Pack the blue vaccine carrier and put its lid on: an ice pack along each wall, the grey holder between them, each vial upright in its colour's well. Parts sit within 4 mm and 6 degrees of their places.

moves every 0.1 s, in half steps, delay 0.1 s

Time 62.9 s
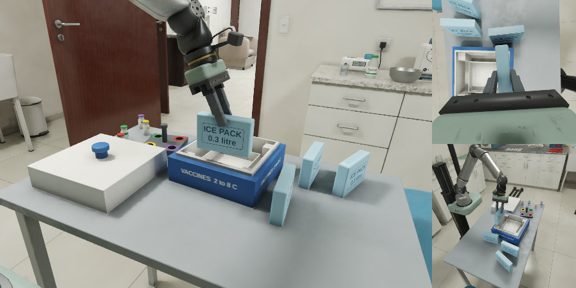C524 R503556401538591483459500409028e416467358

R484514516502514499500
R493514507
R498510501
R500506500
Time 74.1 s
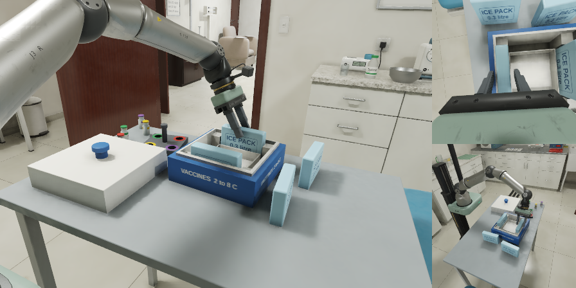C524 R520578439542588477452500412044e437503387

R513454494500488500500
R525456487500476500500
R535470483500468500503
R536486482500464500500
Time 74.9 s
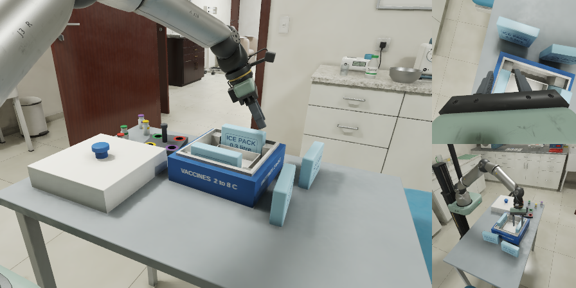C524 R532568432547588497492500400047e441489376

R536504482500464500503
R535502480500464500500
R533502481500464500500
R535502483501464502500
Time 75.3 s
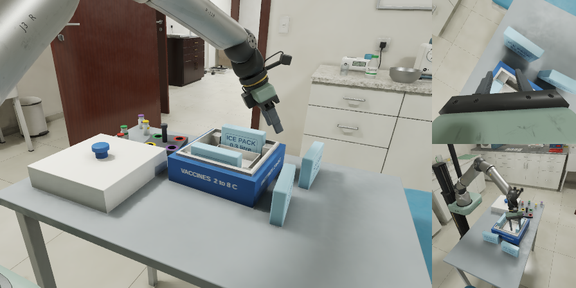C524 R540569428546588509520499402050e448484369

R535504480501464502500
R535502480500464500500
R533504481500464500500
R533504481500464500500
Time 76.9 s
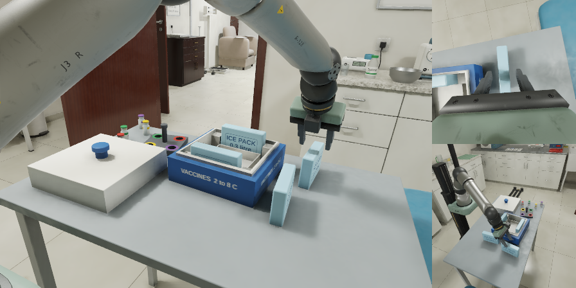C524 R562574415524589539586499449053e483487340

hold
R500518503
R502534506
R506536508501500502500
R507526510
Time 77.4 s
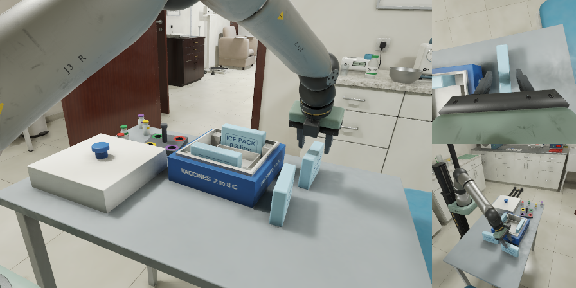C524 R562578416524589539586499448053e484489341

R505518507500500500500
R501510504
R501502502
hold
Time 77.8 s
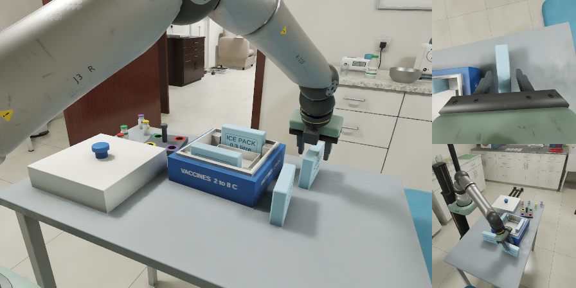C524 R563582418524589539586500449053e486493342

R500502500
R500502500500500500460
R500500500500500500460
R500500500500500500461
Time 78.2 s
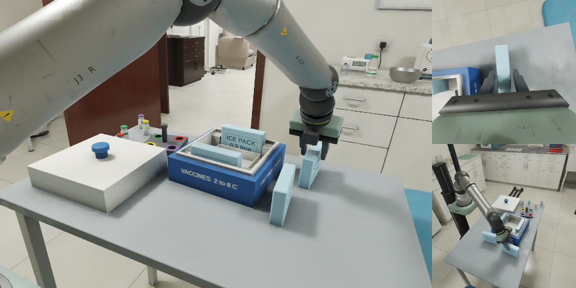C524 R563583418524589539586500448027e486493342

hold
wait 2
R499480498
R497456500
R490428500
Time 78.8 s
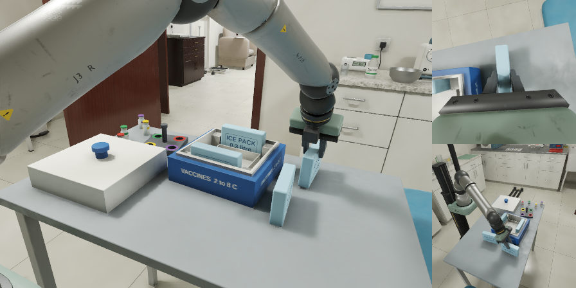C524 R563580418523589539586500448028e486492342

R479416498
R459416494
R440426491500498500500
R422448489500496500500
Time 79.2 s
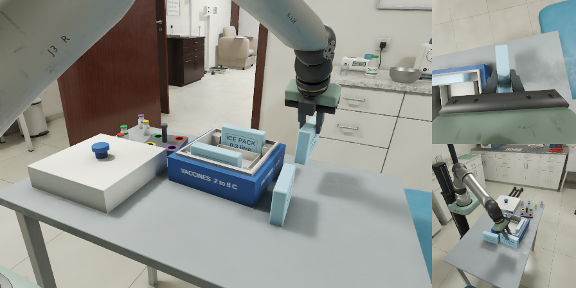C524 R556563417524589539586500449028e479482339

R410466487
R408482487500498500500
R410490487
R427502490498498501500
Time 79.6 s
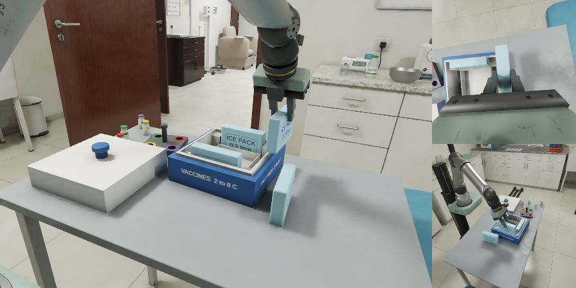C524 R537556414523589540587500450028e465469334

R448510492
R473514497501498502500
R490512500
R497510500
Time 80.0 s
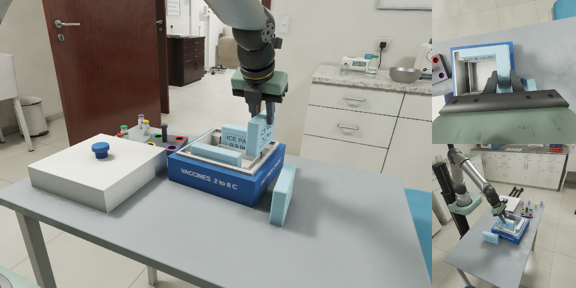C524 R527559413522589540587500451028e458464331

R500504500
hold
hold
hold
R500518500
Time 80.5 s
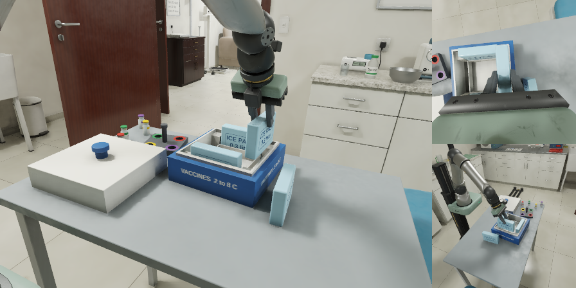C524 R527560413522589540587500451028e459465332

R502538499499500498500
R502548499
R500548500
R500548500
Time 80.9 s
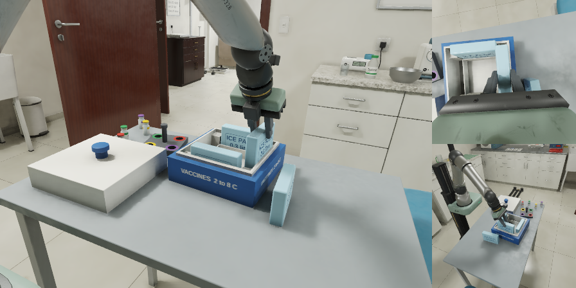C524 R527569413523589540587500451028e462467334

R499544498
R500532497
R502518499
R500506500
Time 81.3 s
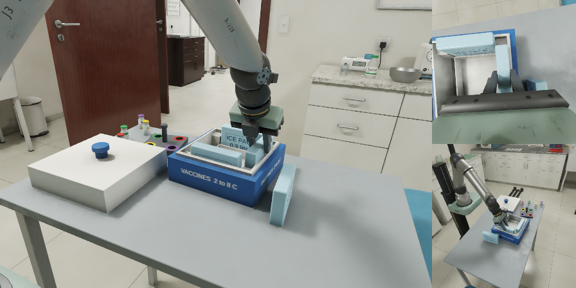C524 R527577413522589540587500451028e465470336

hold
hold
R500502500500500500516
hold
hold
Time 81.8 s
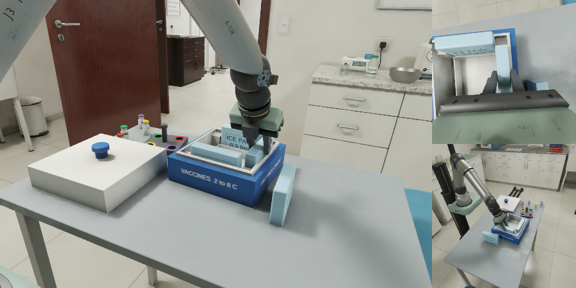C524 R527578413522589540587500451043e466470336

R500500500
R499488498
R500468497
R504452485498498501500
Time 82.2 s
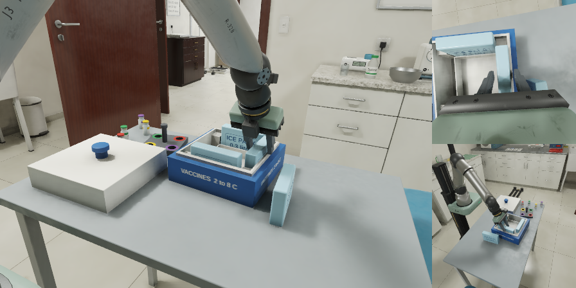C524 R527576412523589540587500451044e466470336

R511446463498496501503
R518458439498494501506
R520488417497490502500
R523512411497490502503
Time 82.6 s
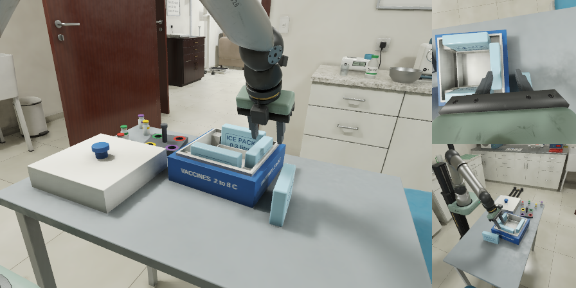C524 R530566402521589540589499455050e463465328

R526518411497490502500
R522520423496492501500
R516522440497494500500
R509522464498496501500
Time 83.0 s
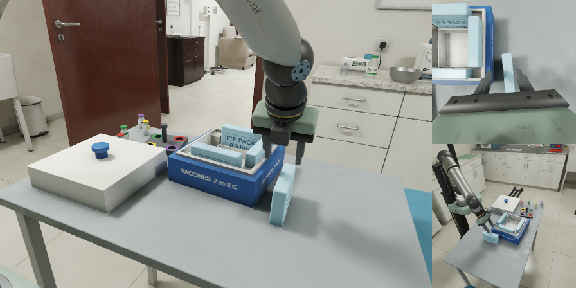C524 R535570384517591538592499461053e466465317

R505518482
R502514496
R500508500
R500504500
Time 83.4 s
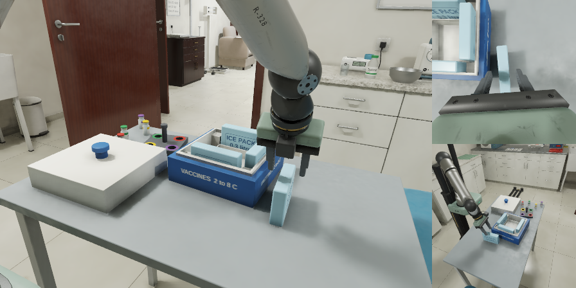C524 R536574381516591538593500462053e468466315

hold
hold
hold
R501516504
R503532508
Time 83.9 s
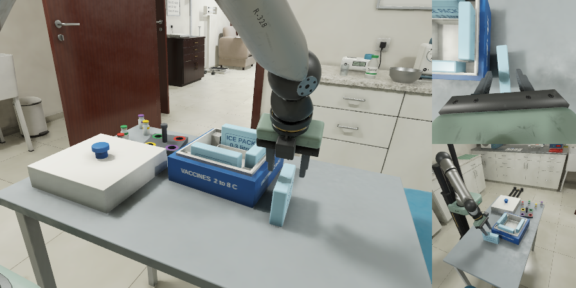C524 R536575381516591538593499462053e469466315

R504536509
R504528509
R501518509
R501510504
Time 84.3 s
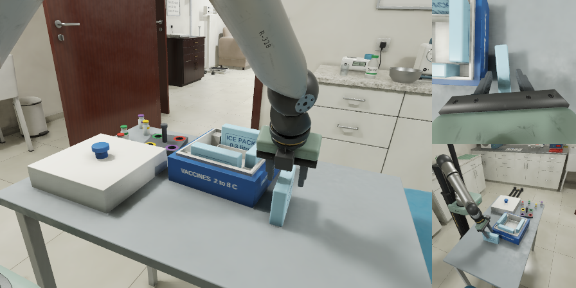C524 R537582383516591538593500462053e473470317

hold
hold
R500500500502500499460
R500500500502500499460
R500502500500500500460
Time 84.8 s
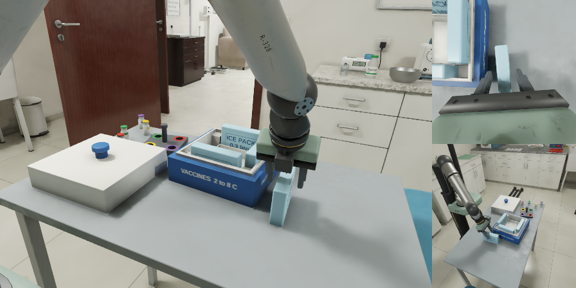C524 R537582383516591539593499462046e474470317

R500502500498500501490
R500502500500500500490
R500502500500500500490
hold
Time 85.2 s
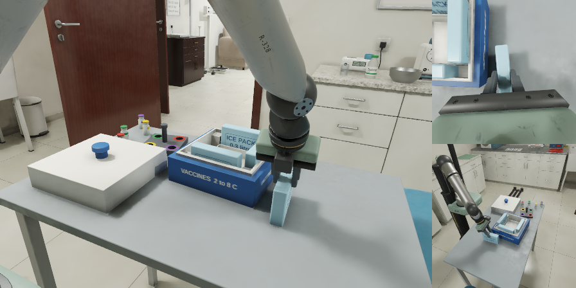C524 R537582383517591539593499462028e474470317

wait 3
R500478500
R500452500
R498422504
R495406506
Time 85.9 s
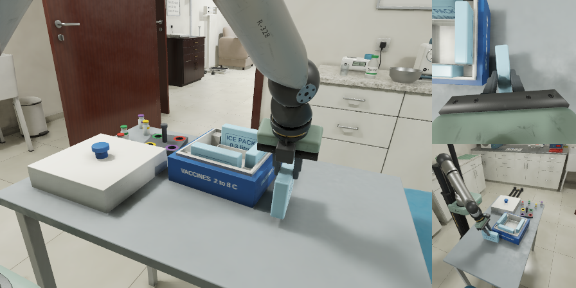C524 R537575383516591538592500462028e471468317

R484400519
R470408533500502500500
R454430552500504500500
R443450565500504500500
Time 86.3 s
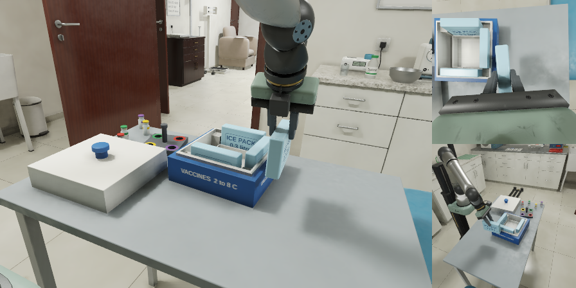C524 R531555389517591538592499461028e459461317

R434472573500506500500
R431486575502506499500
R430494578503504500500
R430494578501504502500
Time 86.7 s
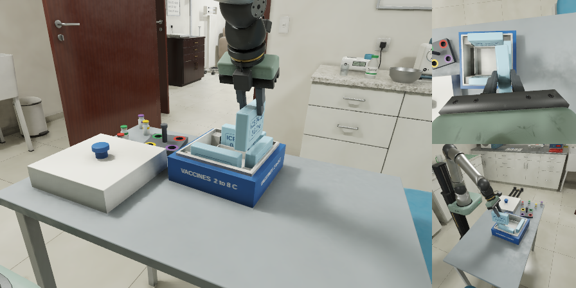C524 R517550405519591538590499457028e450458322

R429494577500506500500
R427496578
R431502575500504500500
R435512570500506500500
